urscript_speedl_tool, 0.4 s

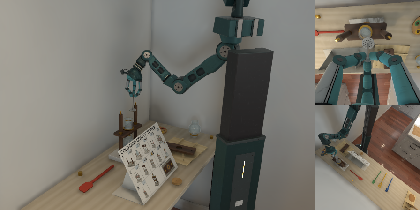R -123 691 2010, -6 100 0, 87 5 49, 9, tips 0 -12 152, 11 7 152, -11 7 152. Base. Camera 1094, 1 35 94, 100 -3 0

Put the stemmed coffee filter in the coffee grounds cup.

speedl(in_tool([0.027, -0.050, 0.069, -0.08, -0.10, -0.07]), a=5)
rq_move(255)
set_thumb([0.000, 0.000, 0.000])
set_index([0.000, 0.000, 0.000])
set_middle([-0.002, 0.000, 0.002])
set_base([0.000, 0.000, 0.000])
